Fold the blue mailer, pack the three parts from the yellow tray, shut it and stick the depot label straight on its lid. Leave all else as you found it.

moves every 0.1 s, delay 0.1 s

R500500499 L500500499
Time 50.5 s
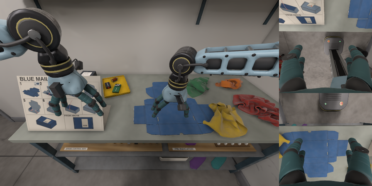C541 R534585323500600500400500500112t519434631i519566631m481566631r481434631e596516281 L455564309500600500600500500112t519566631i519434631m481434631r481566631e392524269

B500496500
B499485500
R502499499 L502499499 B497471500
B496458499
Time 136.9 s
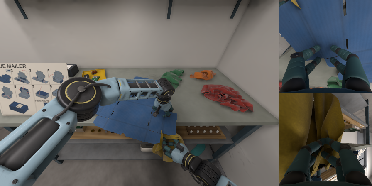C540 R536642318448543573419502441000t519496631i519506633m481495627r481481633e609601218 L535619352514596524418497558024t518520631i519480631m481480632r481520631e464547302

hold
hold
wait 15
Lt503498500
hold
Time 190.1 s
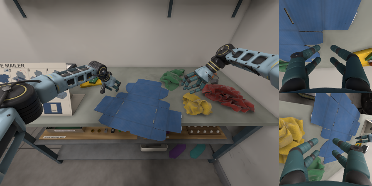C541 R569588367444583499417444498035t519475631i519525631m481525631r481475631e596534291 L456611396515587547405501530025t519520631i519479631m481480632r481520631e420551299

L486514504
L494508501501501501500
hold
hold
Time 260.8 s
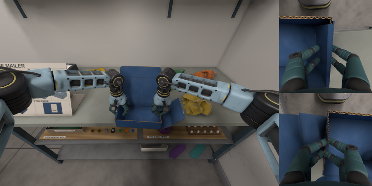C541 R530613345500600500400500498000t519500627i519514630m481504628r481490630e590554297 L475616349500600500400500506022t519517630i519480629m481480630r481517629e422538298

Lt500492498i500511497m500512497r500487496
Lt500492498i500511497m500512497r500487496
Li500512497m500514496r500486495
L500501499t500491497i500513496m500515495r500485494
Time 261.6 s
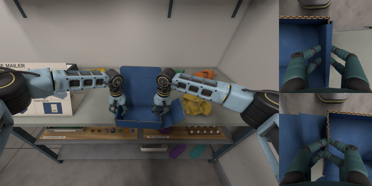C541 R530613345500600500400500498000t519500627i519514630m481504628r481490630e590555297 L474616349500600500400500506016t519515629i519483629m481483630r481514629e421538298

Lt500487495i500518493r500479490
Lt500487494i500519492m500520491r500478489
Lt500486494i500520491m500522490r500477488
hold
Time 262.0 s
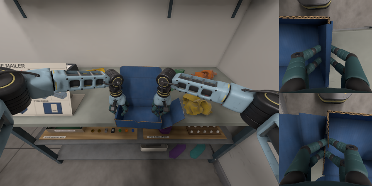C541 R530613345500600500400500498000t519500627i519514630m481504628r481490630e590555297 L474617349500600500400500506015t519514629i519483629m481483629r481514629e421538298

Lt500485493i500522490m500524489r500475487
L500499498t500484493i500523489m500525488r500474486
Lt500483492i500524488m500526487r500473485
hold
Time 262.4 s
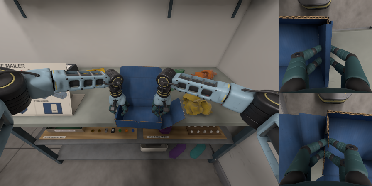C541 R530613345500600500400500498000t519500627i519514630m481504628r481490630e590555297 L474616349500600500400500506011t519512629i519486628m481486629r481512629e421538298

Lt500484492i500523489m500525487r500473484
Lt500487493r500476485
Lt500486493i500520489m500522487r500475484
Lt500489495i500516492m500517491r500480489
Lt500496499i500505498m500506498r500493497
Lt500501500i500499500m500499500r500501500
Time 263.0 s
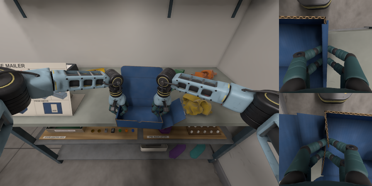C541 R531613345500600500400500498000t519500628i519514630m481504628r481490630e590555297 L474616349500600500400500506004t519509628i519489627m481489628r481509628e421538298

Lt500503500i500497500m500497500r500503500
Lt500503500i500497500m500497500r500503500
hold
Li500500499m500499500
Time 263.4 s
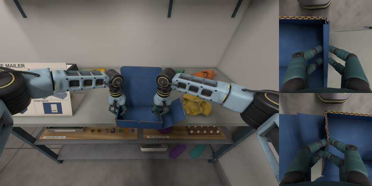C541 R530613345500600500400500498000t519500627i519514630m481504628r481490630e590555297 L474616349500600500400500506011t519513628i519486628m481486628r481513628e421538298

Li500501500
L499498499m500501500
L499488499t500499499
L499476499
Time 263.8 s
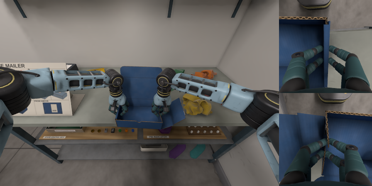C541 R530613345500600500400500498000t519500627i519514630m481504628r481490630e590554297 L474616348500600500400500506010t519513628i519487628m481486628r481513628e421538298

L499465499500500495500
L497461499499500489500
L488471500498500477500
L479485500498500469500t500501500i500499500m500499500r500501500
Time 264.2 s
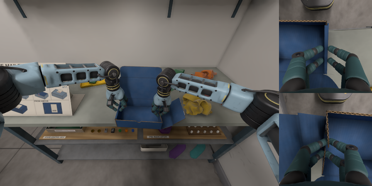C541 R530613345500600500400500498000t519500627i519514630m481504628r481490630e590555297 L473604349511599499401511506010t519513627i519487628m481487628r481513628e415535295

L479496500498500473500t500505503i500496502m500496502r500504502
Lt500506503i500494502m500494502r500506502
Lt500506502i500494502m500494502r500506502
Lt500504502i500495502m500495502
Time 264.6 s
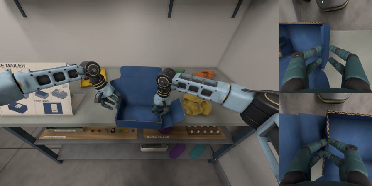C541 R531613345500600500400500498000t519500627i519514630m481504628r481490630e591555297 L469603349534594498406534506020t519518630i519482629m481482630r481518630e405541290

Lt500503501r500503501
hold
hold
L500503500
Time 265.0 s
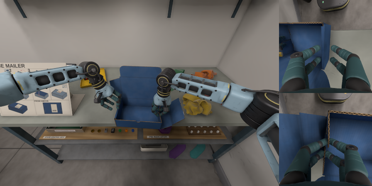C541 R530613345500600500400500498000t519500627i519514630m481504628r481490630e590555297 L469603349534594498406534506026t519521631i519479631m481479631r481520631e404541290

L501506501500501500500
L501510501
L500511500
L499513499e502501501
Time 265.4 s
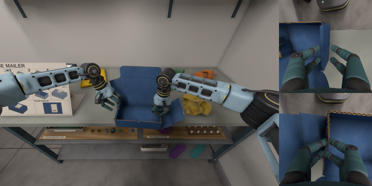C541 R530613345500600500400500498000t519500627i519514630m481504628r481490630e590555297 L469606349534594497406534506026t519521631i519479631m481479631r481521631e405542290

L498513499e502503502
L498512499
L497513499
L498512499500500501500
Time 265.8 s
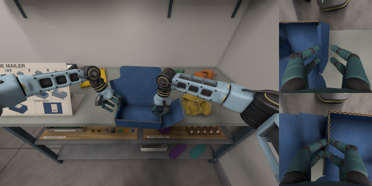C540 R530613346500600500400500498000t519500627i519514630m481504628r481490630e590555298 L469608350535594498407535507028t519521631i519477631m481477631r481521631e404543291

L498511500
Lm500504500
Li500505500m500505499
Li500506500m500506499
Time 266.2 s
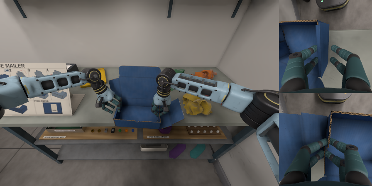C541 R530613345500600500400500498000t519500627i519514630m481504628r481490630e590554297 L469611349534594497406534507030t519521631i519475632m481476632r481521631e405543291

Lm500506499
L501500499i500506499m500507499
L505500498i500506499
L507497498
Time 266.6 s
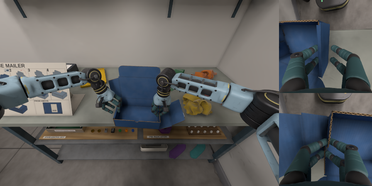C541 R530613345500600500400500498000t519500627i519514630m481504628r481490630e590554297 L469611349534594497406534507027t519521631i519478632m481478632r481521631e405543291

L507489498i500505498m500505498
L503481499i500503499
L497476499i500499500m500499500
L495479499i500497500m500497501
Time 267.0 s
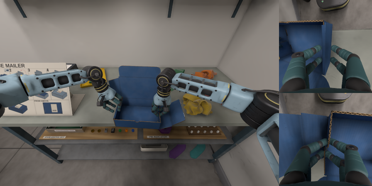C541 R530613345500600500400500498000t519500627i519514630m481504628r481490630e590554297 L470606349534594498406534506023t519521631i519482631m481483630r481521631e405541291

Lm500496501
L498494499
hold
hold
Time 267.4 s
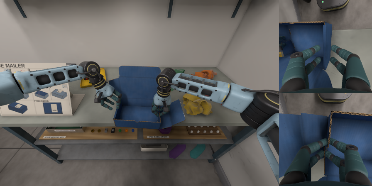C541 R530613345500600500400500498000t519500627i519514630m481504628r481490630e590554297 L469603349534594497406534507026t519521631i519479631m481479631r481521631e405540290

hold
L496503499
L492507499
L492510499
L495512499
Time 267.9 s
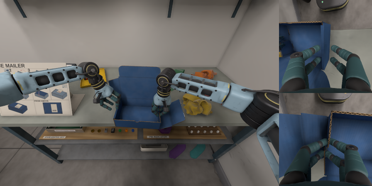C541 R530613345500600500400500498000t519500627i519514630m481504628r481490630e590554297 L467605349534594497406534506026t519521631i519479631m481479631r481521631e404541289

L497513499
L498513499
L498512499
L498512499i500500501
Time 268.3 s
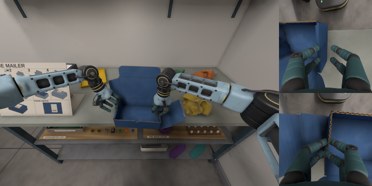C541 R530613345500600500400500498000t519500627i519514630m481504628r481490630e590555298 L466608350535594498406535507027t519521631i519478630m481478631r481521631e403543290

L499512499
L499512500
Li500503501m500504500
Li500504501
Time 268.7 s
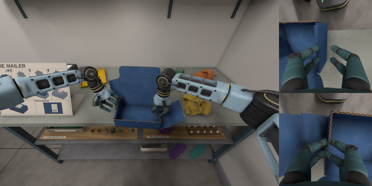C540 R530613346500600500400500498000t519500627i519514630m481504628r481490630e590555299 L466608350536593498407536507030t519521631i519475631m481475631r481521631e403544290

Li500505501m500506500
Li500506501m500507500
Rt500499500i500494498m500497499r500506498 Li500507501
Rt500499500i500499500m500501500r500500501 Lm500508500
R500499501t500498500i500502500m500502500r500498500 Li500508500m500508500
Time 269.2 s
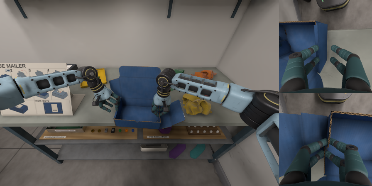C540 R530613346500600500400500498000t519498628i519514630m481505628r481490630e590555299 L466608351536593498407536507029t519521631i519476631m481476631r481521631e403544290

R500496501t500498500i500505500m500504500r500496500 Lm500508500
R499487501t500488501i500511501m500510501r500490500 Li500508500m500509499
R499474500t500484502m500511502r500490500 Li500508500
R499471500t500487502i500504501m500510502r500494501 Li500508500m500509499
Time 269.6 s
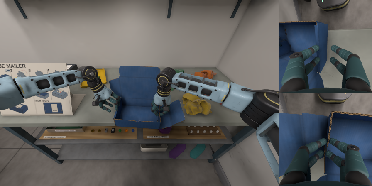C540 R530611346500600500400500498013t519491629i519520630m481511629r481484630e590553299 L466608351536593498407537507028t519521631i519477632m481477632r481521631e402544290

Ri500498501 Li500509499m500509499
Rt500497501i500497500 Lm500509499
R499498501m500502501
Lm500509498
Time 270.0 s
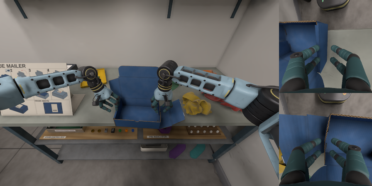C540 R530605346500600500400500498024t519481631i519521631m481519630r481480631e590551299 L466608351537593498407537507027t519521631i519478631m481478632r481521631e403544291

L498512499i500509499
Lm500509498
hold
R499500501
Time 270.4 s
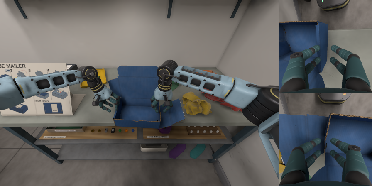C540 R530605346500600500400500498024t519480631i519520631m481520631r481480631e590551299 L466608351536593498407536507026t519521631i519479631m481479631r481521631e402544290

hold
Lm500508499
R499500501
hold
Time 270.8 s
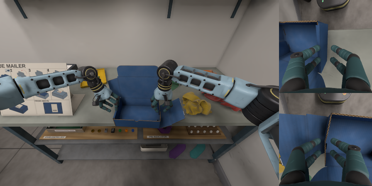C540 R530604346500600500400500498024t519480631i519520631m481520631r481480631e589551299 L466608351536593498407536507026t519521631i519479631m481479631r481521631e402544290

Li500507500
hold
R501497500 L499509499t500499500i500505500m500505500r500499500
R508480499500500503500 L502493499t500496498i500507498m500508498r500494498
R518462497500501508500 L510476498500500504500t500492498i500512497m500512497r500489497
R534455493500502518500 L531471497501500512500t500500501i500501500m500501500r500501500
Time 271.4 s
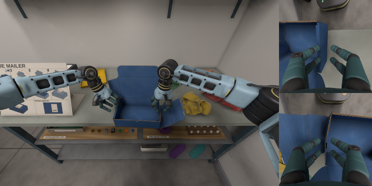C541 R532601346499600500400499498024t519480631i519520631m481520631r481480631e593549296 L466607350535593497407536506021t519519630i519482631m481481631r481518630e403542290

R549460487501503526500 L553477494502500520500t500503501i500496501m500496501
R562475484501503532500 L566502492502500524500t500504501r500506502e571478529
R569491484501503535500 L566526493502500522500
R566511486500503536500 L548541495502500517500
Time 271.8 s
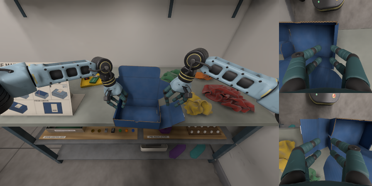C541 R547589342470595501405470501024t519480631i519520631m481520631r481480631e613552280 L482603348516599498401516507023t519520631i519481631m481481631r481519631e422535298

R559525487500504536500 L529544497502500512500
R544533489501504531500 L513537498501500507500
R529534492501504524500 L505529498501500504500
R516530496501503517500 L501522498
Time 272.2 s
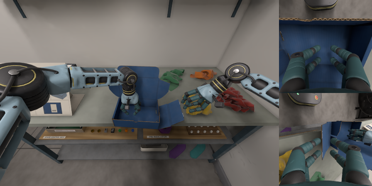C541 R564596338436576503424436504024t519480631i519520631m481520631r481480631e624559262 L492616348501600499400501507024t519520631i519480631m481480631r481520631e434539301

R508524498501502511500 L499517499
R503515499500501506500 L499516499
L499514499
R499502499500500501500 L499510499
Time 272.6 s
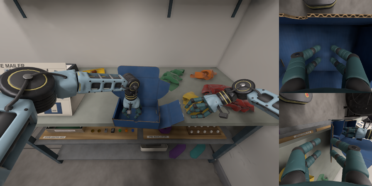C541 R567604338426567505433426505024t519480631i519520631m481520631r481480631e625561260 L492622348500600500400500507024t519520631i519480631m481480631r481520631e435541302

hold
hold
hold
Lt500500501i500499501
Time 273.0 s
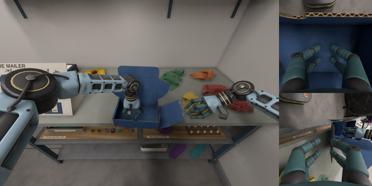C540 R567604338426567505433426505024t519480631i519520631m481520631r481480631e625561261 L492622348500600500400500507024t519520631i519480630m481481631r481520631e436542303

Lm500499501
R499499500 Lt500499500i500503500m500503500r500497500
Lt500495499i500508498m500509498r500491498
R498498499 L499508499500500500500t500493498i500511497m500511497r500489497
Lt500494498i500508497m500509497r500491497
Lt500496499i500502499m500502499r500497499
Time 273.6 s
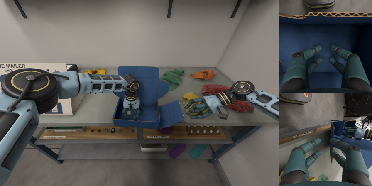C540 R567604338426567505433426505024t519480631i519520631m481520631r481480631e625561261 L492622348499600500400499507014t519518630i519487629m481488629r481513629e436542303

Lt500499501i500497501m500497501r500502501
Li500495502m500495502r500504502
Lt500501502i500495502m500494502r500505502
Li500495502
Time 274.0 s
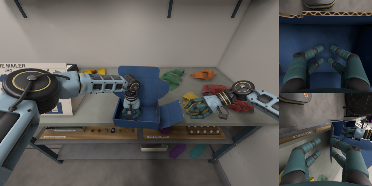C540 R567604338426567505433426505024t519480631i519520631m481520631r481480631e625561261 L492622348499600500400499507015t519518630i519487629m481488629r481513629e436542303

R500507500t500487500i500512500m500512500r500488500 Lm500495501r500505501
R500520500t500485500i500515500m500515500r500485500 Lt500500501i500496501m500495501
R496528501t500487500i500513500 Lt500501501r500504501
R489526502 Li500496501
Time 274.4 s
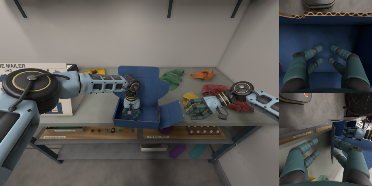C540 R567607338426567505433426505046t519469631i519530631m481530631r481470631e625562261 L492622348499600500400499507017t519519630i519485629m481484629r481516630e436542303

R479511504e495503511 Li500496501m500497501
R469491507e494496515
R463477509e493494517
R462475510e492497517 Lt500500501i500497501m500498501
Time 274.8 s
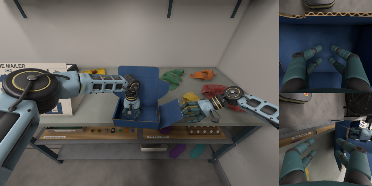C540 R560610340426567505433426505053t519465631i519534631m481534631r481465631e623562265 L492622348499600500400499507019t519519630i519484630m481484630r481516630e436542303

R462479510e490500519 Li500498501r500501501
R463485509e489499520
R463491509e488501520
R463496509 Li500497501r500502501
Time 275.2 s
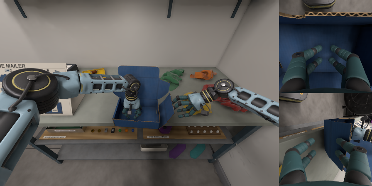C540 R548603343426567505433426505053t519465631i519535631m481534631r481465631e619562271 L492622348499600500400499507019t519519630i519484630m481484630r481516630e436542303

R464499508m500501500
R466502505
R469505504 Lm500497501
R473508502 Lr500503501
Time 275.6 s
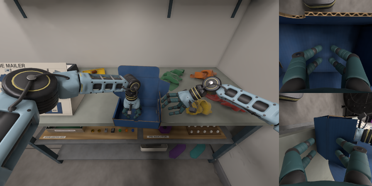C540 R536603345426567505433426505053t519465631i519535631m481535631r481465631e615563277 L492622348499600500400499507019t519519630i519484630m481484630r481516630e436542303

R477511502500500497500
R480514501500500493500m500502500
R481514501499500487500
R483513501499500483500m500503500
